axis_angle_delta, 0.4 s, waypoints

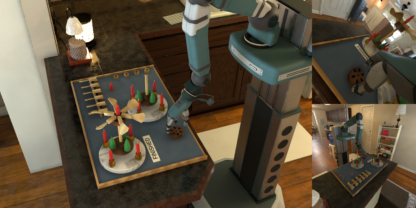R 444 42 969, 0 -3 -100, 99 11 0, 47, tips 15 4 124, 15 90 125, 6 43 74. Base. Camera 955 994 2008, -31 -70 -65, -91 41 -1

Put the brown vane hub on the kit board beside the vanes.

position: 0.0 0.0 -1.2; rotation: -0.70 0.11 -0.71 0.1; thumb: 0.0 0.0 0.0; index: 0.0 0.0 0.0; middle: 0.0 0.0 0.0
base: 0.0 0.0 0.0
